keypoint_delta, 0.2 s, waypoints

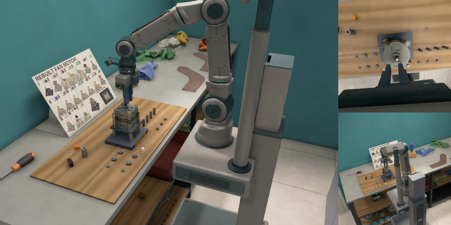R -154 621 1207, -1 100 0, 39 0 92, 17. Base. Camera 827, 1 49 87, 100 -2 0

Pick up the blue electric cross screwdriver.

R498494551486501490501501516 B500500500
